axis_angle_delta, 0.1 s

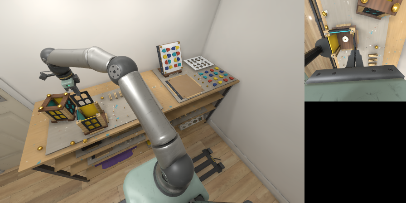R 612 300 254, 2 0 -100, 100 -1 2, 2. Base. Camera 2 116 727, 58 -29 -76, -44 -90 0

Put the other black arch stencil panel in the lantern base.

position: 0.2 -0.1 -2.8; rotation: -0.32 0.95 0.01 0.8; gripper: 0.0
base: 0.0 0.0 0.0
